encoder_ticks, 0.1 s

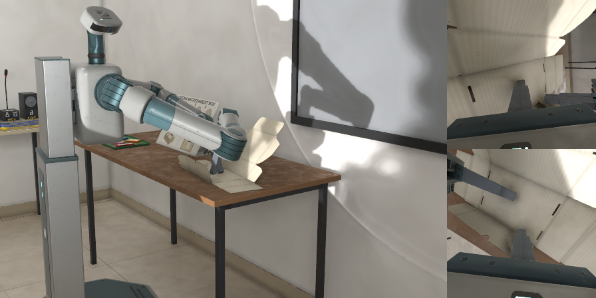R joints 61 35 -71 111 81 -83 52, 516 -67 41, -11 34 -94, 30 -88 -35, 0. L joints 78 36 -103 100 100 -36 53, 588 19 17, 2 -65 -76, 1 -76 65, 0. Torso joints 655. Base. Camera -464 -2239 652, 42 88 -21, 90 -43 0
2747,2445,1237,3310,2970,1108,2636,0,2937,2459,873,3183,3187,1642,2652,0,655,0,0,2048

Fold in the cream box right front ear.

2747,2445,1245,3328,2977,1098,2733,0,2934,2454,868,3179,3185,1639,2653,0,654,0,0,2048
